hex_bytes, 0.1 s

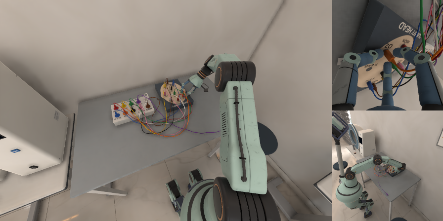R 132 566 592, -58 78 -23, -72 -63 -30, 23, tips 0 -18 146, 18 10 147, -18 10 146. Base. Head -22 52. Camera 629, 0 79 62, 100 0 0

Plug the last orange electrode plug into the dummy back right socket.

7FF80E7D9800800800D338007EF80B800800800800800800800800800800800
